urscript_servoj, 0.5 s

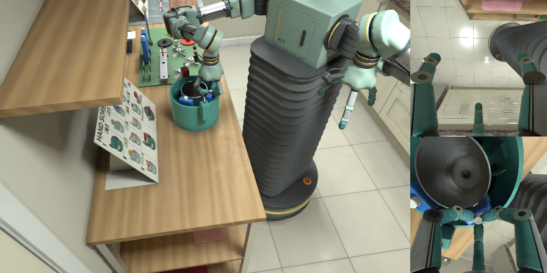R joints 81 30 -76 119 -139 129 72, 411 -105 1020, -1 -1 -100, -86 50 0, 17, tips 0 -18 131, 15 7 130, -13 8 129. L joints 100 74 -57 133 -127 160 -92, 276 347 1188, 0 0 -100, 1 -100 0, 142, tips 0 82 147, 71 -41 147, -71 -41 147. Torso joints 421. Base. Camera 978 598 1780, -40 -53 -75, -78 62 -3
servoj([1.4129, 0.5207, -1.3234, 2.0744, -2.4174, 2.2555, 1.2486]) # right
rq_move(224) # right
set_thumb([0.000, -0.018, 0.131]) # right
set_index([0.015, 0.007, 0.130]) # right
set_middle([-0.013, 0.008, 0.129]) # right
servoj([1.7485, 1.2857, -1.0005, 2.3246, -2.2151, 2.7996, -1.6010]) # left
rq_move(0) # left
set_thumb([0.000, 0.082, 0.147]) # left
set_index([0.071, -0.041, 0.147]) # left
set_middle([-0.071, -0.041, 0.147]) # left
set_torso([0.421])
set_base([0.000, 0.000, 0.0000])

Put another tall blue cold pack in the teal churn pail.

servoj([1.4913, 0.6165, -1.2758, 2.0655, -2.3443, 2.2903, 1.0846]) # right
rq_move(204) # right
set_thumb([0.000, -0.022, 0.132]) # right
set_index([0.019, 0.011, 0.132]) # right
set_middle([-0.020, 0.011, 0.132]) # right
servoj([1.7612, 1.2823, -1.0068, 2.3220, -2.2186, 2.8092, -1.6061]) # left
set_torso([0.419])
set_base([0.000, 0.000, 0.0005])
